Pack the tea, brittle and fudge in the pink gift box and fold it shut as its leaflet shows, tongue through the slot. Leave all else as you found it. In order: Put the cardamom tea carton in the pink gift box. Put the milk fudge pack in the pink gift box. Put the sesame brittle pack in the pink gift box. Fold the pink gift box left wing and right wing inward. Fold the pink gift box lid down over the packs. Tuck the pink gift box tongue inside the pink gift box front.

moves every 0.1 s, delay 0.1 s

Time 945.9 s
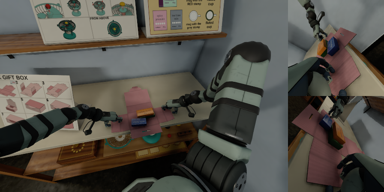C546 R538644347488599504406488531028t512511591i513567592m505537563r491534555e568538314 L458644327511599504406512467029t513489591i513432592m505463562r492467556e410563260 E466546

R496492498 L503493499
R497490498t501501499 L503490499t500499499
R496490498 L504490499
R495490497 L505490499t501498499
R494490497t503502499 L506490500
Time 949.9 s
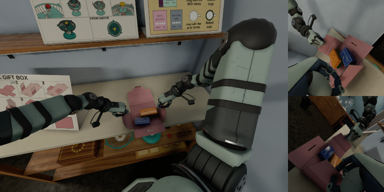C546 R526625341491600499401491487000t515531589i517543588m505538552r491536547e555525308 L470625329505599515404509472000t515466589i516455590m505462553r492464547e416549258 E466546

Rt501508497
Ri501494497 L501500500500500501500t501495498i501504498
Rt501509497 L503500500500500503500t500499500i500501500
Rt501509496i501493496 L504501500499500504500t500501500i500499500
L504504500
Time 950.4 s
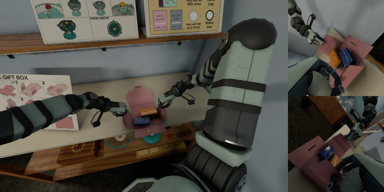C546 R526625341491600499401491488000t515532589i518543590m505538552r491536547e555525308 L471625329502599515404507472000t515466589i516455591m505462553r492464547e418548259 E466546

L502506500t500502500i500498500
L500507499t500502500i500498500
L499505498t500502502i500502501m500501510r500503508
L497503498501500497500i500504501
L496501498502500496500t500501501
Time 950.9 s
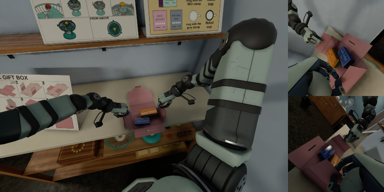C546 R526625341491600499401491488000t515532589i517543590m505538552r491536547e555525308 L472627329501599515404505472000t514469590i516454591m505464558r492466551e418550260 E466546

L496500498t500498499i500500499
Lt501495498i501501498m500500499r500499499
Lt501496498m500500497
Lt500496499i500502499r500500498
Lm500500498r500500498
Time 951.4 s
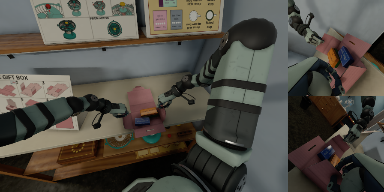C546 R526625341491600499401491488000t515532589i517543590m505538552r491536547e555525308 L470628329504599516404509472000t515467589i517456591m505463560r492466554e416551259 E466546

Lm500500498r500500498
Lt501496499i501503499
R502501500 Li501504498m500500498r500499498
R508502501 L499502501500501500500t501495498i501505498m500500498
R513504503500501500500 L498504502t501494497i501506497r500499498
R514507504 L498505503t501493496i501506496m500499498
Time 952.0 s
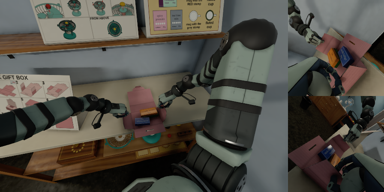C546 R528625341491600499401491488000t514532589i517543590m505538552r491536547e557526309 L470628330505599516404509473000t515467590i516456591m505463557r492465551e416552260 E466546

R513509504 L498506502500501500500t501492496i501507496r500500498
R511512504501501498500 L498506502499501502500t501491496m500499498
R508514504501501496500 L498506503499501504500t501491495i501508495m500500498
R506515503501501494500 L499506503499501504500
R504515502501500493500t502508497 L498506502499501504500t502490494r500499499
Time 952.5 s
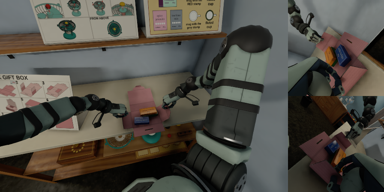C546 R534630343493600499401493489000t514532589i517543590m505538552r491536547e558529311 L469631331502599515404506474000t514467590i516457592m505462554r492465548e418553261 E466546

R501514501501500492500 L498506502499500505500
R499511501501501493500 L498505502499500505500
R499506500 L499504501
hold
Ri501492495
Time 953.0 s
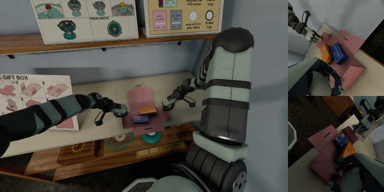C546 R535637345504600500401504490000t515532590i517543590m505538552r491536547e552531315 L469633333495599513403499475000t514467590i516457591m506463554r492464548e422553264 E466546

hold
Rt501505498i500495497 L498504500500500499500t501493497i501506497m500500499
R500499498500501504500t501502499i501498499 L499504499501500496500t500498499i500501499m500500499
R500499497500501507500t500500499i501500500 L499503499502499493500t500501500i500499500m500500501
R501500497499501508500t500499500i501501500 L499503499502499492500m500500501
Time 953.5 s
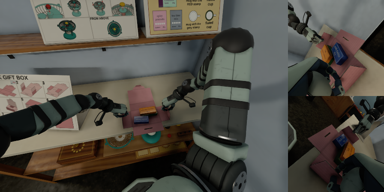C546 R535636344500600500400500491000t514532590i516543590m505538552r491536547e556532314 L469633333499599514403502475000t514467589i516456591m506463553r492464548e420554263 E466546

R500499498499501509500 L499502499502500492500t500502500i500499500
R500498499499502510500t500499500i500502500 L500499498503500491500t500502500i500499500
R500496499500504510500t500496500i500504500 L500498498504500491500t500505501i499496500e482517495
R499495499500505509500t500491501i499510501m500499504r500499503 L501501499503499491500t500509501i499491501m500501503r500501503
R497496499500505509500t500487500i498512501m500499505r500498505 L502504499503499492500t500513501i498488500m500500505r500502505
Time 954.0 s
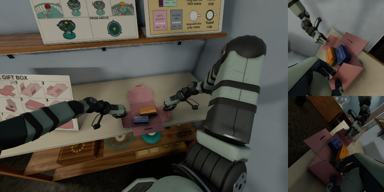C546 R535636344484599499401484496001t514528590i517546590m505538552r491536547e566536314 L469633332514597519405518475001t514472590i516453591m506463554r492464548e412561260 E466546

R497499500500504510500t500486499i497514501m500500506r500498506 L502504500503499491500t500515500i499487500m500502504r500502506
R497502501500504511500t499484498i497513500m500500506r500499505 L503503500504500490500t499517499i498488500m500500505
R497504501500505512500t499489500i498512500m500500505r500499504 L504504500504500489500t499511500i499488500m500500504r500500503
R496503501500505512500t500491505i499511503 L503504500504499489500t500509505i499489503r500500502
R496501500501505512500t499491508i499511507 L503502499504499490500t499508509i499489507
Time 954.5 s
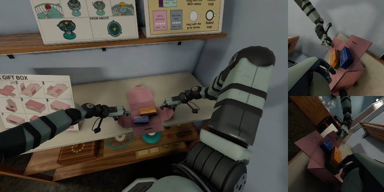C546 R533636345465594501406465504030t513509591i513566591m505537561r491534554e577544313 L471636333530592524410536475030t513492591i513434591m506464561r492466554e407571259 E466546

R496498500501505512500t499490511i499511510 L503499499504499490500t499509511i499489510
R496497500501505512500t501491510i500511510 L504497498505499489500t501510510i500490511
R497497499501504511500t501490505i500510506 L503497498504499490500t497510504i500492507
R498497499t501492502i500509502 L502499499503500494500t502508501i501493503
R499499499501501502500t501493500 L501500499501500498500t500506499i500494499
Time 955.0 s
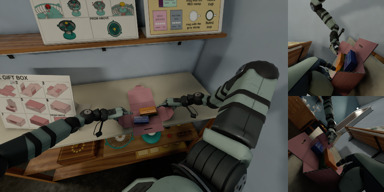C546 R530636345447585506416447510054t514494604i513585604m505537562r491533555e585552312 L473635333545584531418553477054t512506604i512416605m506463562r492466555e403579257 E466546

R499499499t499496499 Lt501505499
Lt500505498
L499501499t500506498
Lt501506498
hold
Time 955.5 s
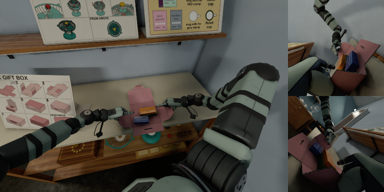C546 R530635345447584507416447510061t513489603i512589604m505537562r491533555e585552312 L474635333546583531419553477059t512509604i512412604m506463562r492466555e403579257 E466546

Rt499500500
Lt501505498
hold
hold
hold
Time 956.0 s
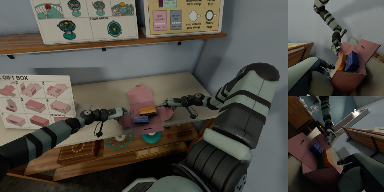C546 R530636345447585507416447510061t513490603i512589604m505537562r491533555e585552312 L474635334546583531419553477060t512511603i512412604m506463562r492466555e403579257 E466546

hold
Rt499499499 Lt502504499
hold
Lt502503499
hold
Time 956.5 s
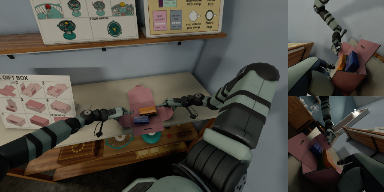C546 R530636345447585507416447510061t512489602i512589604m505537562r491533555e585552312 L474635334546583531419553477061t513512603i512412604m506463562r492466555e403579257 E466546

Rt500501500
Rt500502501 Lt502502499
Rt500503501
Rt500504501
Rt501503501 Lt501502499
Rt500499500
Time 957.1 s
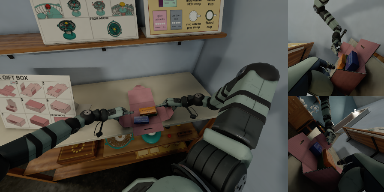C546 R530636345447585507416447510057t512493604i512589604m505537562r491533555e585552312 L474635334546583531419553477061t513511603i512412604m506463562r492466555e403579257 E466546

Rt500497500
R498496499500500501500 L501498499
R493488498500502504500t500498500 L507490500502499498500t501502499
R488482498501503507500e496495501 L513482501503498497500t501501500
R489481497501504505500 L513481500503498498500t499498501
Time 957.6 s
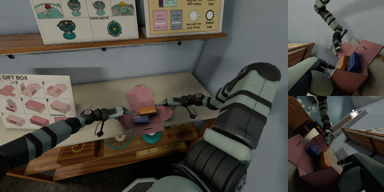C546 R527632345443582509419442512061t512489603i512589604m505537562r491533555e584551312 L476631334547582534420556477063t514513602i512412604m506463562r492466555e403578257 E466546

R491484497501504503500 L511484500502498500500
R490486498500505502500 L511487500502498502500
R489487498500507502500 L513488501503498503500t499497501
R488488497501509502500e490490501 L515490501504498504500
R486490497501509502500e486491504 L517492502503497506500
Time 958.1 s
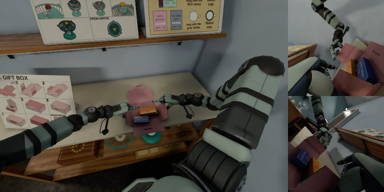C546 R522624345441579516424439520062t512488603i512589604m505537562r491533555e581545311 L483625335543581539419554477062t512512602i512412604m506463562r492466555e405572258 E466546

R484493497500508500500t501502501 L519495502502497510500t500497501
R483495497500508499500 L521499502502497514500t500497501
R483497497500508499500 L523503502502497517500t500497501
R485498498500507499500 L521504502502498517500
R489496500500504499500 L514500500501498512500t500497500
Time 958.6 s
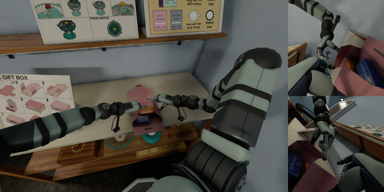C546 R514622345444579524427439531061t512489603i512589604m505537562r491533555e575541312 L493625337520588544409533474060t512510603i512412604m506463562r492466555e417561264 E466546

R491494502 L508497498502498509500t501499500
R490494505499500499500 L509497495504499509500t501500499
R487495507499500498500t501502500 L514499494505499513500t501502499
R486497508499498497500 L517502493504498516500t500503498
R486499507500497498500 L517505493504499517500t500504499
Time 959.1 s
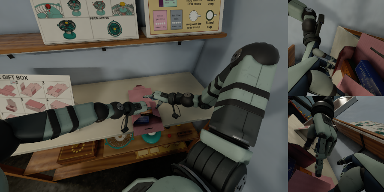C546 R508620349447581523425442532059t513491603i512589604m505537562r491533555e571538313 L499625335499587549405515473061t512512601i512412604m506463562r492466555e429551265 E466546

R488502504500497499500 L513507495503499514500
R491503502500497499500t499499500 L508507496502500510500
R495501500 L503503498501500505500t501501500
hold
R499500498500500500500 Lt502500500
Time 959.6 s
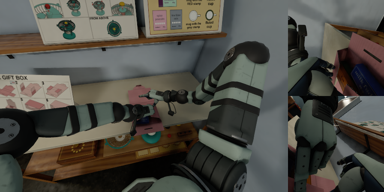C546 R504621350447582521423443529060t513490603i512589604m505537562r491533555e568538314 L502628334486584552404501473065t512515600i512412604m506463562r492466555e438548266 E466546

Lt502499500
hold
hold
L500500498
Rt500499499
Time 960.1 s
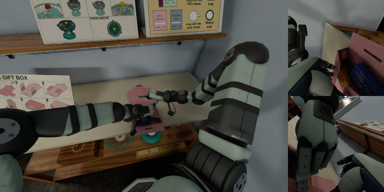C546 R504621350447582520423443530060t512490603i512589604m505537562r491533555e568539315 L502628334486584552404501473065t512515600i512412604m506463562r492466555e438548266 E466546

R500499499
Rt501500499
Rt501501500
Rt501503501
Rt501503501
Rt501504501
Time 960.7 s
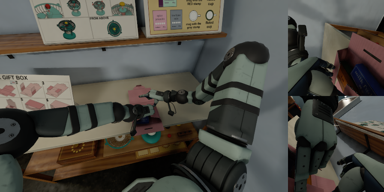C546 R504621350447582520423443529059t513491603i512589604m505537562r491533555e568539314 L502628334486584552404501473065t512515600i512412604m506463562r492466555e438548266 E466546

Rt500504501
Rt500503501
hold
hold
Rt500499499
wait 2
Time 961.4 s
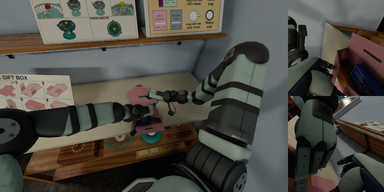C546 R504621350447582520423443529055t513495604i512589604m505537562r491533555e568539314 L502628334486584552404501473065t512515600i512412604m506463562r492466555e438548266 E466546

Lt501499500
hold
hold
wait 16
R506489509497503500500 L501499500
R511480520493506500500 L502499500500501500500
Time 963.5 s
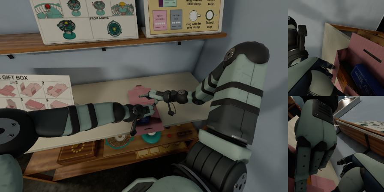C546 R504621350447582520423443530056t513494603i512589604m505537562r491533555e568537314 L502628334486584552404501473064t512515600i512412604m506463562r492466555e438548266 E466546

R512483525489508502500t499497500 Lt500499501
R511492526487510505500t499496500 Li501499500
R511497527486511507500t499496500
R511498527486512507500t500498500 Li501498500
R511498526486512507500 L500500499
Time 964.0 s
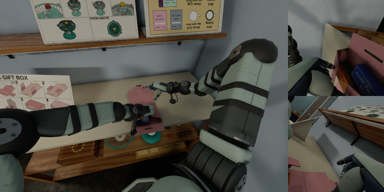C546 R510615364444582511434447554060t513490603i512589604m505537562r491533555e570538313 L503627334486584552404501474064t513514600i513411604m506463562r492466555e439548266 E466546

R511498525486512507500
R511498526486512507500
R510498526487511507500
R511500528487511507500
R510502530486512507500
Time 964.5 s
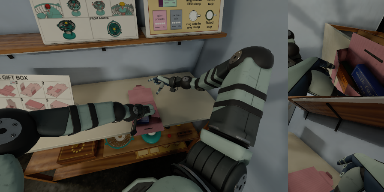C546 R516615378435576503454457578060t513490603i512589604m505537562r491533555e574544315 L503628335486584552404501474064t513515600i513411604m506463562r492466555e439548266 E466546

R508508530487513506500
R506515531488514506500 Lt499499500
R504522534489515505500
R504526536490516505500 Li501498499
R503529538490516505500
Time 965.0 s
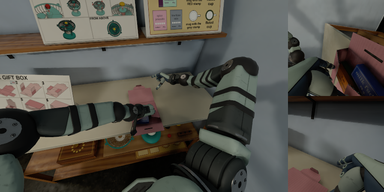C546 R520622395428569503479474594060t513490603i512589604m505537562r491533555e573556321 L503628335486584552404501474064t512514600i513411604m506463562r492466555e438548266 E466546

R503528536490515505500
R502517522494510503500
R500505507
Li500496498
Lt501500500
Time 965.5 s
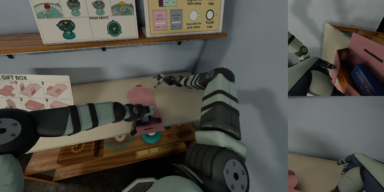C546 R521632408425565508497484599060t513490603i512589604m505537562r491533555e569564325 L503628334486584552404501474063t512514600i513413604m506463562r492466555e439548266 E466546

hold
Li500496498
hold
Li500496498
hold
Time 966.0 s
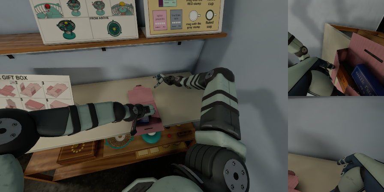C546 R521632408425565508497484599060t513490603i512589604m505537562r491533555e569564325 L503628334486584552404501474064t512514600i513412604m506463562r492466555e439548266 E466546

Li500496498
hold
Li500496498
hold
hold
Lt501500500
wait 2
Li500497498
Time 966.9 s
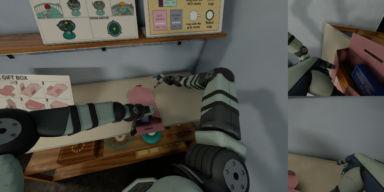C546 R521632408425565508497483599060t513490603i512589604m505537562r491533555e569564325 L503628334486584552404501474065t512515600i513411604m506463562r492466555e439548266 E466546

Li500497498
Lt502499501
Li501496498
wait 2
Li500496498
Lt501500500
Li500496498
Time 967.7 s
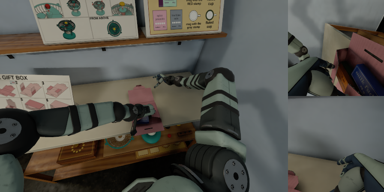C546 R521632408425565508497483599060t513490603i512589604m505537562r491533555e569564325 L503628334486584552404501474065t513514600i513410603m506463562r492466555e439548266 E466546

Li500496498
hold
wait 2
Li501496498
Li501496498
Li501496498
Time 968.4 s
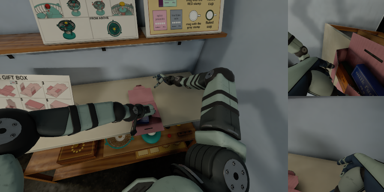C546 R521632408425565508497483599060t513490603i512589604m505537562r491533555e569564325 L503628334487584552404501474065t513514600i513409603m506463562r492466555e439548266 E466546

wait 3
Li500497498
hold
hold
Lt500499500
Li501497498
Li501498498
Li501498498
hold
hold
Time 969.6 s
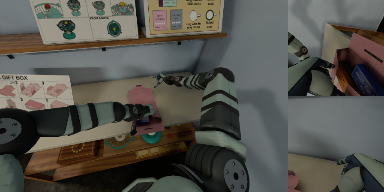C546 R521632408425565508497483599060t513490603i512589604m505537562r491533555e569564325 L503628334486584552404501474065t512514600i513410603m506463562r492466555e439548266 E466546

R495509500500500501500
R490519502500499502500 Li500497498
R486522501500499502500
R485516499500500502500 Li500497498
R484505496499500501500 Lt501500500
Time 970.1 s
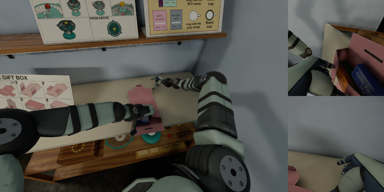C546 R517639409423564507496484599060t513490603i512589604m505537562r491533555e565572328 L503628334486584552404501474065t512514600i513410603m506463562r492466555e439548266 E466546

R485495493
R488485490497500498500
R493478488495500496500
R496473485493500495500
R497474481491499493500t500499500 Li501497498
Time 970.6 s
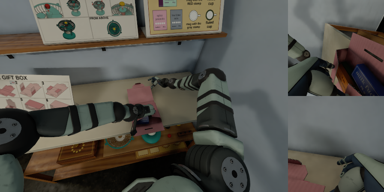C546 R511634405425566504496489599060t512490603i512589604m505537562r491533555e565561326 L503628334486584552404501474065t513515600i513410603m506463562r492466555e439548266 E466546

R498472478489498492500 Lt500499501i501497498
R499472477487497491500 Li501497498
R500475477486496490500t501499500 Lt499499501i500496498
R499480476485494490500
R498485475484493491500t502499500
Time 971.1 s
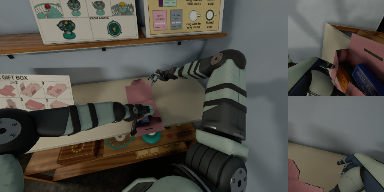C546 R510621394436575485491512599060t512490603i512589604m505537562r491533555e562542319 L503627334486584552404501474065t513514600i513410603m506463562r492466555e439548266 E466546

R498488475484493492500 Lt499500500
R498491474484493492500 Li501497498
R496493473484492493500 Li501497498
R494496472484492493500t501498499 Li501497498
R492498471484492493500 Lt500499500
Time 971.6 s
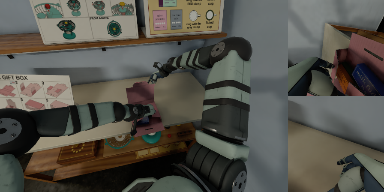C546 R509617380450574455482542589060t513490603i512589604m505537562r491533555e556536317 L503628334486584552404501474066t512514600i513409603m506463562r492466555e439548266 E466546

R490501469485491493500
R487503468485491493500
R485505469485491492500
R484506469486491492500 Lt501500500
R484506471489492493500
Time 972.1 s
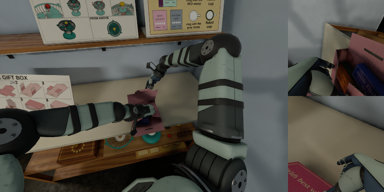C546 R504618366466565432477565573062t514489603i512589604m505537562r491533555e549535318 L503628334486584552404501474065t512514600i513409603m506463562r492466555e439548266 E466546

R484507474492494494500t499500500 Li500497498
R483507477494495494500 Li500498498
R482508479496496495500
R482508479496496495500t500501501
R484507480496497495500
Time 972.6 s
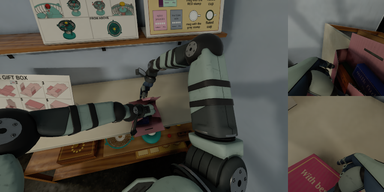C546 R496621353481557420478577560062t512488602i512589604m505537562r491533555e539535319 L503628334486584552404501474066t512515600i513410603m506463562r492466555e439548266 E466546

R490504487498498497500t500502501
Rt501502500
hold
R500499499500500500500
Rt502501501 Li500497498
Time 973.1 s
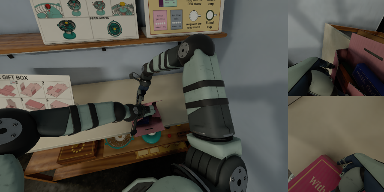C546 R492623348487554417479580556061t513489603i512589604m505537562r491533555e535535319 L503628335487584552404501474065t512515600i513410603m506463562r492466555e439548266 E466546

Rt502501501
Rt500501501
Li501497498
Li501496498
Rt499501500
L500498496503499501500
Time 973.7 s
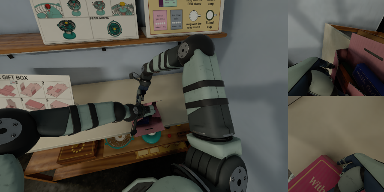C546 R492623348487554417479580556061t514490603i512589604m505537562r491533555e535535319 L503628334487584552404501474066t512515600i513409603m506463562r492466555e439548266 E466546

Rt499501500 L501495491509496503500i500497498e502495498
L502493482514495503500t501492504i500503501
Rt499501500 L501494471516496500500t500488504i499508502
R500500497504499500500 L500496463515497497500t500487499i500510499
R499503495511498501500 L498498459514498495500t500492496i500507497
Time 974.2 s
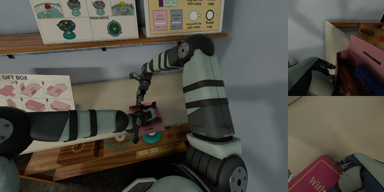C546 R492623348487554417479580556060t514490603i512589604m505537562r491533555e534535318 L503625326482573566405505469052t513505604i513417606m506463562r492466555e438544264 E466546

R499504493516496502500t498501500 L499502461513501493500t500495495i500502498
R500504492517496502500t498501500 L498507467510506491500i500502495e478519504
R500505492517496502500t498500499 L497511474507509490500t500495500i500505500e468534506
R499506492518496501500t498498499 L495513480506511490500t500500499i500501498e466548506
R499505492519496501500t499498499 L495514483507512489500t498500499i500500498e472552506
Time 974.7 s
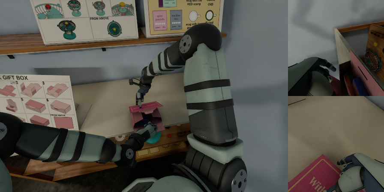C546 R491626346489574434473562574062t512488602i512589604m505537562r491533555e531526310 L503628310497562579405524478040t513496600i513425602m506463562r492466555e427556266 E466546

R500504492519496502500t499496498 L495515484508512488500t499501499e482551505
R500505491518496502500t500498499 L496519486509511488500e486553503
R500506491518496502500 L496527494509508487500t501501500e487563499
R500506491518495502500 L495530502508506487500
R499506491519495502500 L493520512506506490500
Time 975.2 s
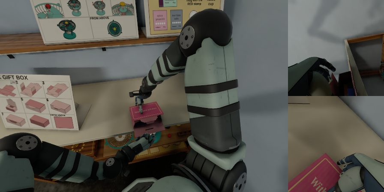C546 R491630343491592461466534588065t512485600i512589604m505537562r491533555e528520303 L501639305524548584411545499041t512497599i513424599m506463562r492466555e419584267 E466546

R499505492517496502500 L493503517504505494500
L495488513503502497500
L498479507502500498500
R501501498501500500500 L499476507501500498500
Rt501500500 L498477511501500498500t498499500
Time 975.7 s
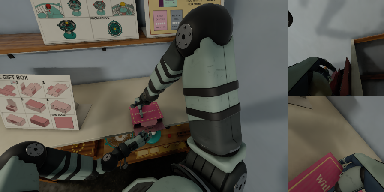C546 R491631342490597478461517591065t512485600i512589604m505537562r491533555e526519301 L499637311532541585415553507042t515498599i513424599m506463562r492466555e418582266 E466546

L497480515t497499500
L496485517t496499500
L496490518499500502500t495498500
R501501499499500500500 L497495517498501504500t494498500
R500500500495501499500 L499498514498501507500t494498500
